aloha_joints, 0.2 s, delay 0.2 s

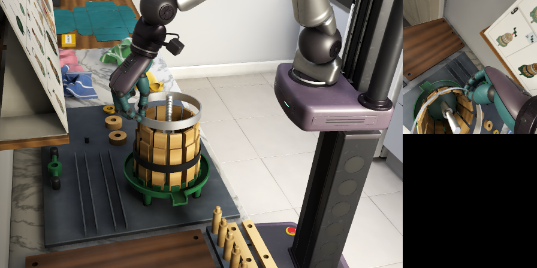R joints -32 33 -9 79 6 48 -2, 564 262 242, -26 -12 -96, 87 39 -29, 0, tips 15 44 124, 23 55 124, 8 57 125, -10 41 59, -20 38 54. Torso joints 753. Base. Camera 597 1187 791, -16 -83 -54, -99 14 7
[-0.557, 0.575, -0.153, 1.376, 0.101, 0.839, -0.031, 0.00, 0.015, 0.044, 0.124, 0.023, 0.055, 0.124, 0.008, 0.057, 0.125, -0.010, 0.041, 0.059, -0.020, 0.038, 0.054, 0.753, 0.000, 0.000, 0.000]

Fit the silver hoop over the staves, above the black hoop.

[-0.612, 0.599, -0.196, 1.396, 0.047, 0.810, 0.049, 0.00, 0.019, 0.073, 0.108, 0.021, 0.044, 0.120, 0.006, 0.045, 0.119, -0.010, 0.041, 0.059, -0.019, 0.038, 0.054, 0.753, 0.000, 0.000, 0.000]
